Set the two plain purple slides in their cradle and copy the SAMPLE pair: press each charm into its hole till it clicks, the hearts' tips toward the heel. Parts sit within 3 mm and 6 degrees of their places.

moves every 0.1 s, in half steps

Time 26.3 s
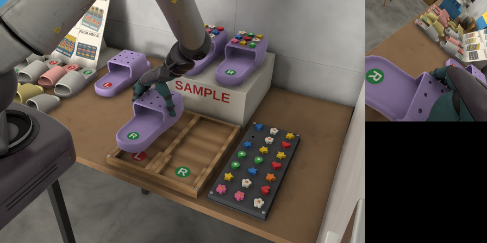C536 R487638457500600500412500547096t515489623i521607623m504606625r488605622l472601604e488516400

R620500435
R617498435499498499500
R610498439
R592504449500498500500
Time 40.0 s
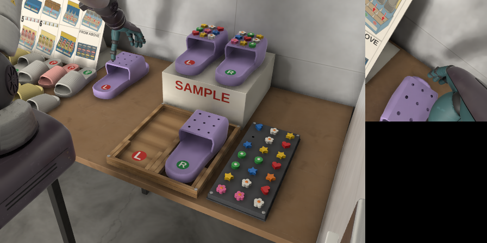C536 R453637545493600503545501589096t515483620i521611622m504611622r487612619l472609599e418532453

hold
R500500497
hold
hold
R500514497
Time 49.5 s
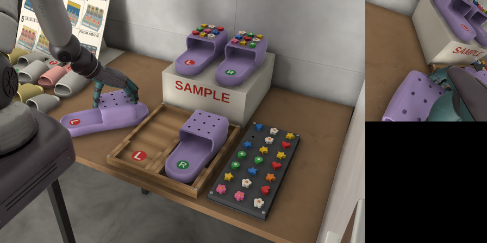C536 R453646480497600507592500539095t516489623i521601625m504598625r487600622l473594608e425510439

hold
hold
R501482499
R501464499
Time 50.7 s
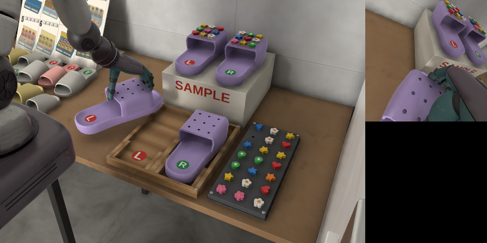C536 R465634474496600506581500558095t515490624i521601625m504598625r488601622l473595607e439499425

R585498453501452501500
R584498455501452501500
R582498456501454501500
R578498460501458499500
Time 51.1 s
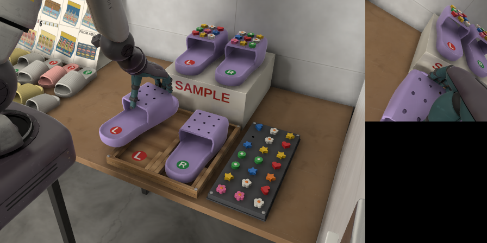C536 R481634466494600504560500580095t515490624i521601625m504598625r488601621l473595607e462500411

R561506468501466499500
R542514477501476499500
R522514488
hold
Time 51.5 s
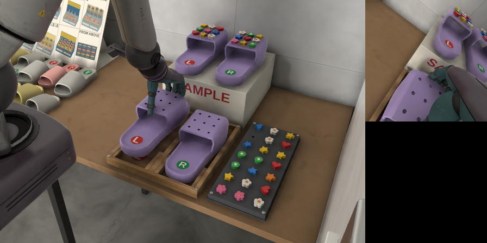C536 R489635462494600504547499588095t515490624i521601625m504598625r488601621l473595607e476503400

R501502499
hold
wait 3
R497498500
hold
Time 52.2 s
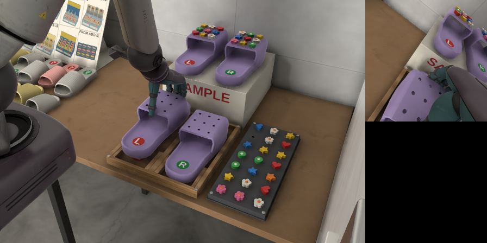C536 R490636462494600504546499589095t515490624i521601625m504598625r488601621l473595607e477504400

hold
Rt499528504m501490500r499497501l501500500
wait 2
R499500499496498501500
R497500497493498501500
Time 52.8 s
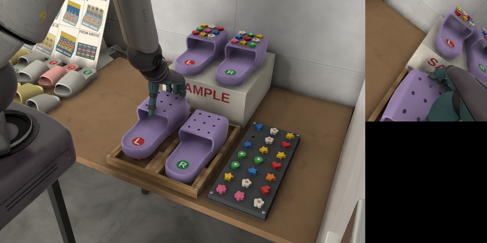C536 R490636462494600503546500589095t515490624i521601625m504598625r487601622l473595607e476504400

R497500497492498500500
R497500497493500498500
R497506497
R500514497497500500500
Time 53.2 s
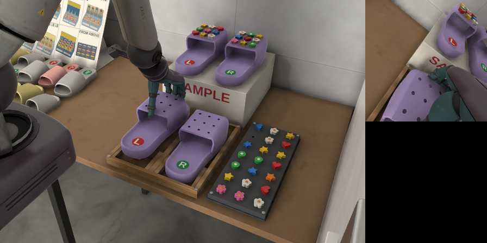C536 R489637461494600499546503589095t515490624i521601625m504598625r487601622l473595607e474503402

R499520499
R500524497
R500522497
R500520497
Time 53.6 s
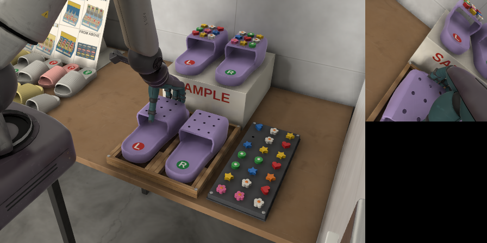C536 R489641461494600499546504589095t515490624i521601625m504598625r487601622l473595607e476506405

R500514500
R500510500
R499506499
Rm500490500r501498500
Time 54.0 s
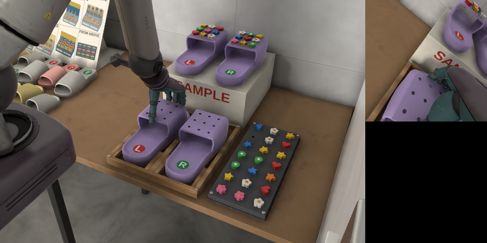C536 R490643461494600499546504589095t515490624i521601625m504598625r487601622l473595607e477508406

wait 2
R499500499t499514503i500494501m500495500r500499500
Rt500499500i500499500m500499500r499500500
Rt500498499i500502500m500502500r499502500l500502499
Rt500496498i500503500m500504500r500504500l500504498
Rt500492495i500510496m500513497r500510498l499512493
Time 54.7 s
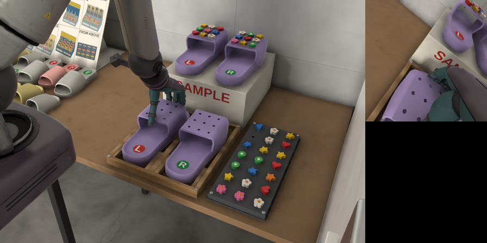C536 R489643461494600499546504589096t515485622i521605624m504602625r487605621l473596606e477508406

Rt500490494i500509496m500512497l500514492
R499500499t500497498i500506497m500508498l500510494
Rt501501502i500501500m500502500l500503498
Ri500498501l499502498
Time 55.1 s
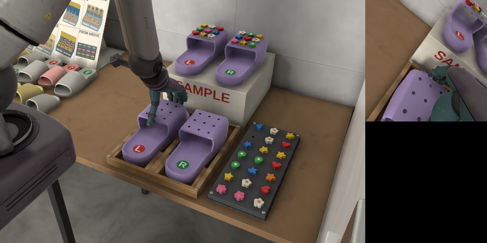C536 R489643461494600499546504589096t516480619i521613621m504612623r487612619l473607600e477508406

Rt501501501m500499500l499502499
Rt499500499
Rt499501500
Rt499501500
hold
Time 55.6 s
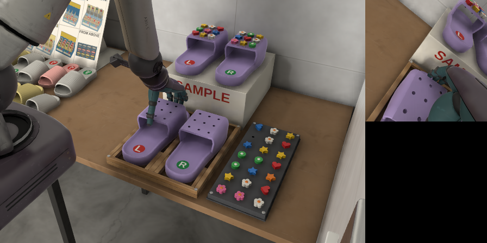C536 R489643461494600499546504589096t515483621i521611622m504611623r487612619l472609599e477508406

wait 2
R499486499500500497500
R499472499502500496500
R499458499502500493500
R499452499502500493500
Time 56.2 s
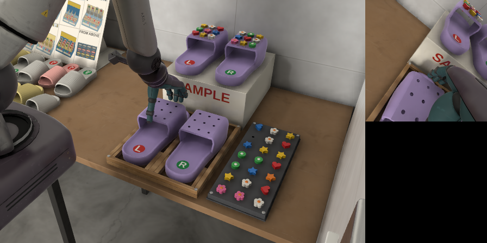C536 R489640461496600499546503589096t515483621i521611622m504611623r487612619l472609599e475505406

R499454499502500493500
R499460499500500494500
R499472499
R499486499500500497500
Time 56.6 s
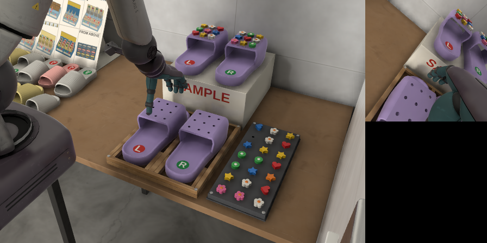C536 R489633461499600500546501589096t515483621i521611622m504611623r487612619l472609599e469500404

hold
hold
hold
hold
Ri499499500m500493501r500498500
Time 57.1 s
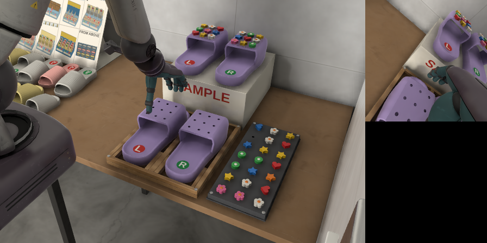C536 R489633461500600500546500589096t515483621i521611622m504611623r487612619l472609599e468499404

Rt500502501i497498501m500467497r500479502l500492504
Rt499504502i495496502m501443478r501447490l502466507
Ri495496502m502444456r503434461l506436488
Rt500504501r503454450l506442463
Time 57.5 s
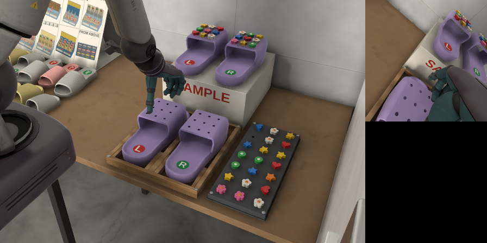C536 R489633461500600500546500589077t515486622i516607623m505549592r489548597l476557600e468500404

Rt500502501m501489477r502481462l503466456
Rm500498493l502492473
Rm500499494r500499493l501500489
R502498496t500511502i500494502r500500495l501501496
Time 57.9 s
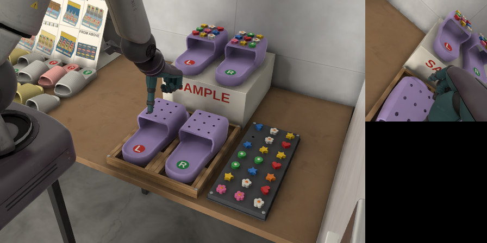C536 R489633461500600500546500589072t515488623i515606624m506544576r490540569l479539562e468500404

R509498486500502500500t500512502i500488502
R519496474500504500500t500513501i500488501l500500499
R530496464500506500500t500511500i500489500
R535496456500508500500t500509499i500490499
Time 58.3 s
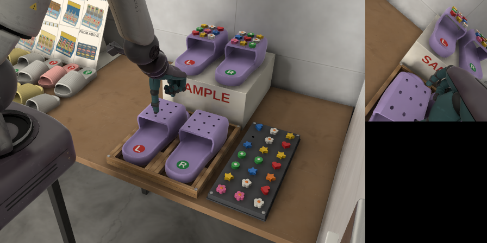C536 R493632458500600500548500588048t515504625i515591625m506544574r490540566l479539560e469499401

R544498448501508499500t500510500i500488500
R550500439501510499500t500512500i500488500
R555500435503510500500t500512500i500488500
R555500433503512500500t500510500i500488500
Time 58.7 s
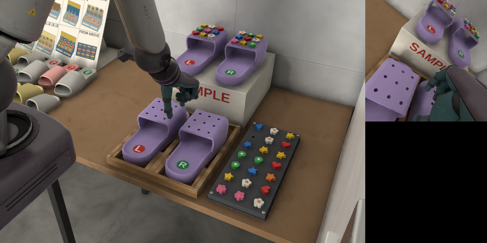C536 R501632448500600501553499585027t515517625i515576625m506544574r490540566l479539560e474499393

R556498431500512500500t500509500i500495500
R558498430500512500500t500502500i500495500
R558498430500512500500t500503500i500498500
R556500428501512499500t500502499i500496499r500500499l500500499
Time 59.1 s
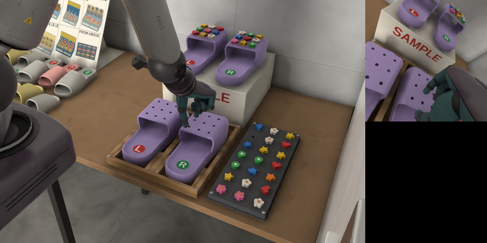C536 R511632437500600501558499581019t515523625i515570625m506543574r490540566l479539560e478500382

R556500428501512499500t501507498i501492498m500500498r500500498l500500498
R558500430501510499500t500502500i500498500m501500500r500501500l501500500
R558500430501510499500t500504499i500496499m500500499r500501499l501500499
R558502430501512499500t500507499i500493499m500500497r500500497l501500497
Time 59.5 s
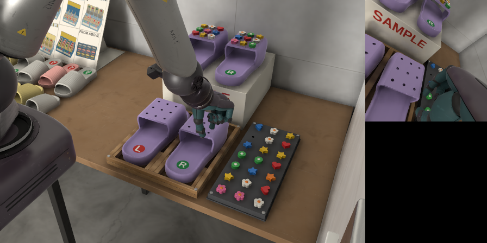C536 R520632425501600501563498578012t515527624i516565624m506543573r490540565l479539559e481503370

R555508433501514499500t499498501i499503501m500500501r500500501l500500501
R552520435501514499500t500495501m500500502e520528443
R547530442501514499500m500500502r500500502l500500502e526534454
R541540448500512500500m500500501
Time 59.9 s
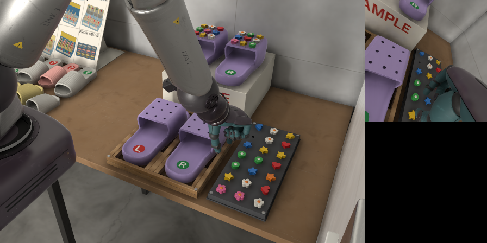C536 R529636415502600502569497572016t515525624i515569626m506543574r490540566l479539559e484507360

R528552463500512500500
R515562478499512499500
R506562492
R500556497500506497500
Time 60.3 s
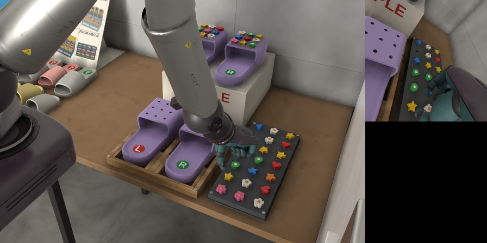C536 R532646411502600502573497568017t515524624i515569626m507543574r490540566l479539559e490513361

R500546497
R497538497
R497524500500502500500
R497512500
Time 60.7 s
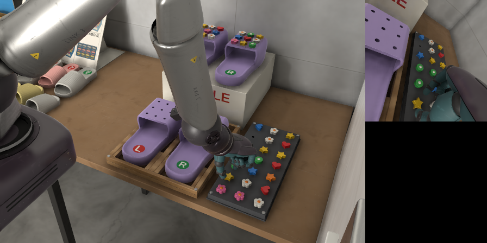C536 R532652411502600502574497567017t515524624i515569626m507543574r490540566l479539559e495518364

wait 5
R499498501
hold
hold
R497504500
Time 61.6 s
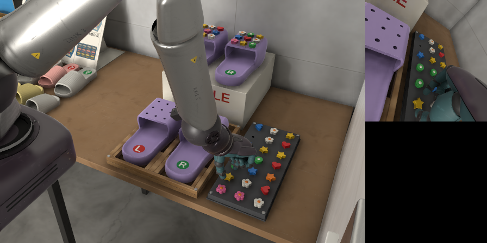C536 R532652411502600502574497567017t515524624i515569626m507543574r490540566l479539559e495519365

R497510500
R496514498
R497514500
R497512500
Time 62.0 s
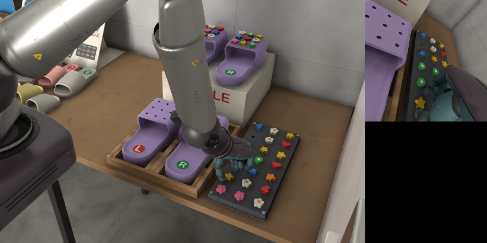C536 R532654411502600502574497567017t515524624i515569626m507543574r490540566l479539559e496520365

R499508499
R499504499
hold
hold
Rt500505500i501494500
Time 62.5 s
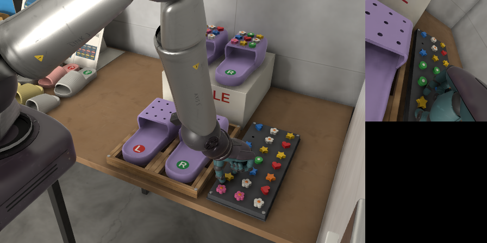C536 R532655411502600502574497567017t515524624i515569626m507543574r490540566l479539559e497521365

hold
Ri500494500
Rt500504500i500494500
Rt500501500i500497499
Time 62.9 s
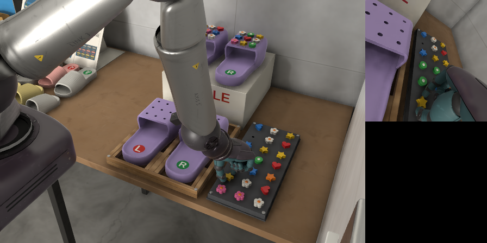C536 R532655411502600502574497567011t515528624i515564626m507543574r490540566l479539559e497521366

Rt500504499i501495498m500500498r500500498l500500499
Rm500500497r500500497l500500498
Rt500506499i501494499l500500497
Ri500495499m500500497r500500497
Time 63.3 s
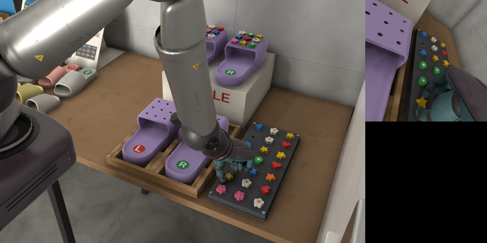C536 R532655411502600502574497567010t515528624i516562625m507543572r490540563l478539557e497521366

Rm500500497r500501498l500501498
hold
hold
R499494499
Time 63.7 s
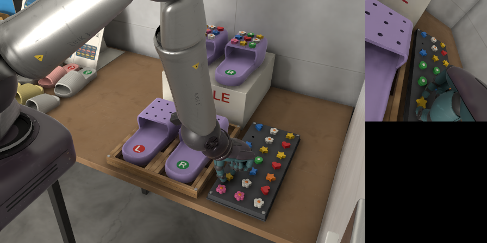C536 R532655411502600502574497567009t515528625i515562626m507543569r490541561l478540555e497521365

R499486499
R499480499
R499474501
R494464505
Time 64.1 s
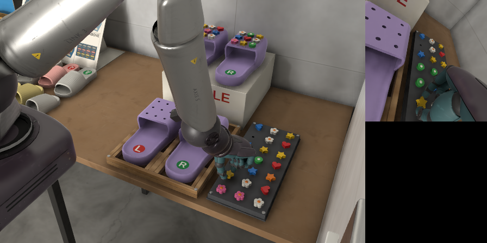C536 R532652411502600502574497567009t515528625i515562626m507543569r490541561l478540555e495519365

R490450512
R475434529
R463420548
R447414569
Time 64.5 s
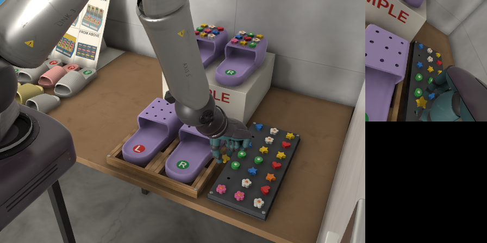C536 R529643415502600502574497567009t515528625i515562626m507543569r490541561l478540555e489511368

R436416581500498500500
R428430592
R423446599
R420464608
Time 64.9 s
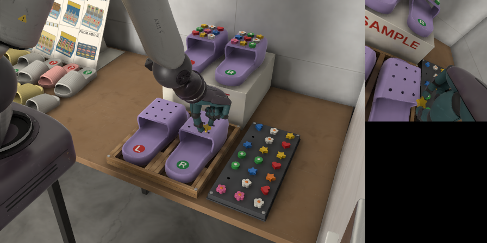C536 R517630432502600502574497567009t515528625i515562626m507543569r490541561l478540555e477499382

R417480610
R416490612
R416496612
R414498610500498500500
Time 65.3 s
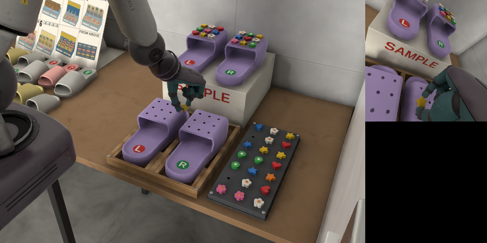C536 R503629451502600502574497567009t515528625i515562626m507543569r490541561l478540555e465496400

R414498610
R417498605
R426500597
R445512570
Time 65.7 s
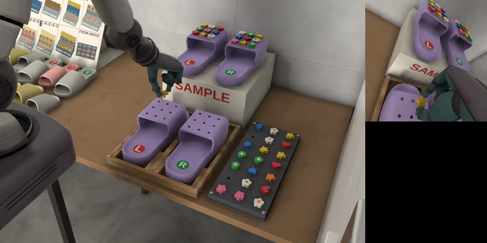C536 R490629468502600502573497568009t515528625i515562626m507543569r490541561l478540555e451497416

R466522546
R484522521
hold
hold
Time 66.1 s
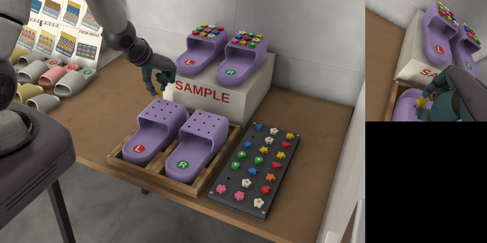C536 R487632472502600502573497568009t515528625i515562626m507543569r490541561l478540555e448500422

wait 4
R502500496
hold
hold
R502498496
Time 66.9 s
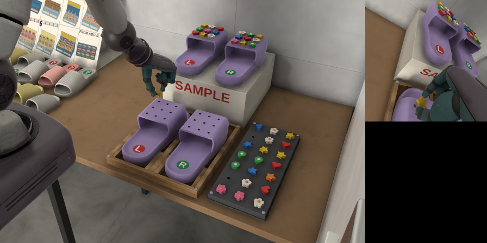C536 R487632472502600502573497568009t515528625i515562626m507543569r490541561l478540555e448500422

hold
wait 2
R500504497
R500510497500502500500e510508507
R500516497e512512510
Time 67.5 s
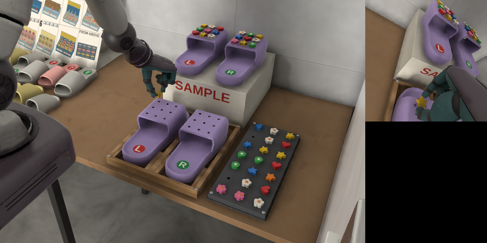C536 R487633472502600502574497568009t515528625i515562626m507543569r490541561l478540555e449500422

R499518499e514514512
R499516499e512514510
R499514499e511512509
R500514497
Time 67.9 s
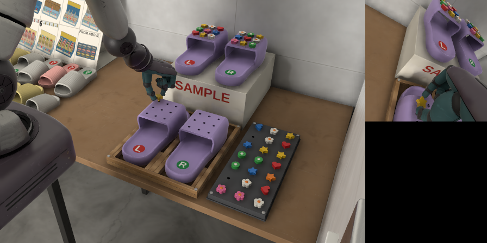C536 R487636472502600502574497567009t515528625i515562626m507543569r490541561l478540555e451502424

R500512497
R501512499
R501508499
hold
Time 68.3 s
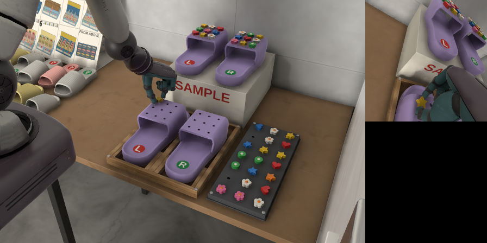C536 R487638472502600502574497567009t515528625i515562626m507543569r490541561l478540555e452504425

R500502497
hold
hold
hold
Rt500503499i501498499
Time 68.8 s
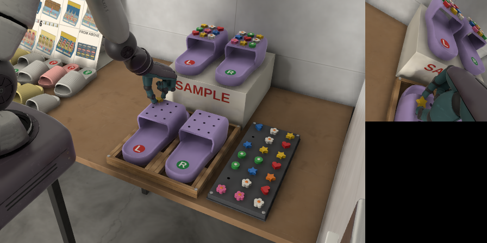C536 R487638472502600502574497567009t515528625i515562626m507543569r490541561l478540555e453504425

Rt500499500i500499500
Rt500498500i500502500
Rt500496500i499504500
Rt500494500i499507500m500500501r500500501l500500501
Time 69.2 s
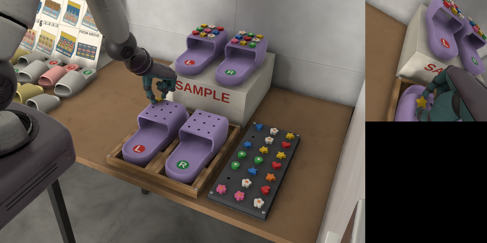C536 R487638472502600502574497567012t515526625i515564626m507543569r490541561l478540555e453504425

Rt500497500i500506500m500500502r500500502l500499502
Rm500499503l501499503
Rt500501500i500501500m500500502r500500502
Rm499500502r500500502
Rt500501500m499500502r500500502l500500501
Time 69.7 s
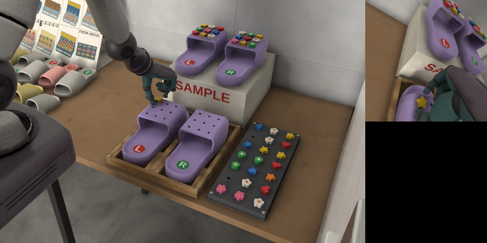C536 R487638472502600502574497567018t515524624i515570626m506543573r490541565l479539559e453504425

Rm500500502l500500501
Rm500501502
Rm500501501
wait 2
R499492499
R501482499t500502500i500498500
R503466497t500501500
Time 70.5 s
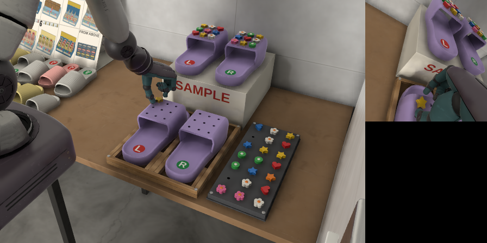C536 R487637472502600502574497567017t515525624i515570626m506543574r490541565l479539559e452503425

R510456490501502499500
R538462473500506500500
R570474451500512500500
R599488433500516500500
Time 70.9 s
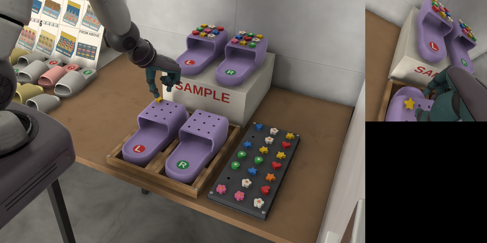C536 R492631469503600502576497565016t515525624i515568626m506543574r490541565l479539559e451499420

R613496422500518500500
R619498419500518500500
R622502416500518500500
R620506418500518500500
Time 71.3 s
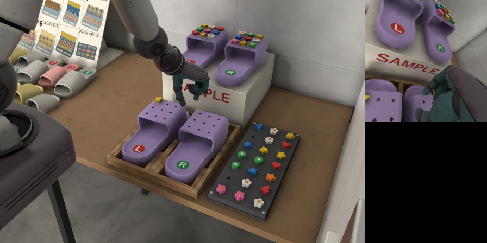C536 R511631456503600502582497557016t515525624i515568626m506543574r490541565l479539559e462500412

R619514416500518500500
R619520419500518500500
R616530419500518500500
R616536422501520499500
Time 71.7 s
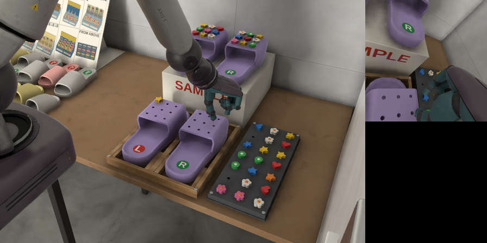C536 R531634443502600501587497548016t515525624i515568626m506543574r490541565l479539559e475504404

R613544422501520499500
R613548422501520499500
R612548423499518499500
R606548426499518499500
